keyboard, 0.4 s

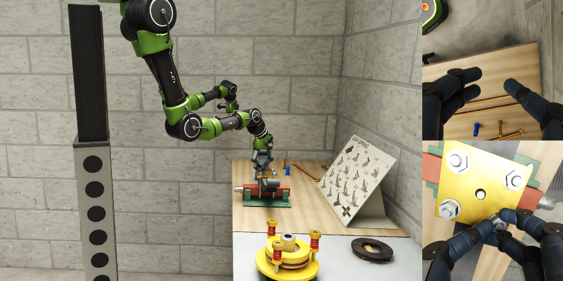R 221 454 1414, -3 100 -1, -94 -3 -34, 0, tips 0 -7 142, 12 16 146, -12 -8 139. L 115 368 1902, -1 100 -3, 37 3 93, 25, tips 0 22 146, 12 -21 146, -12 -21 146. Base. Camera 1435, 0 23 97, 100 -1 0

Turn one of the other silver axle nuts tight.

R> r3 thumb 0 -33 22 index 0 32 15 middle 0 14 9
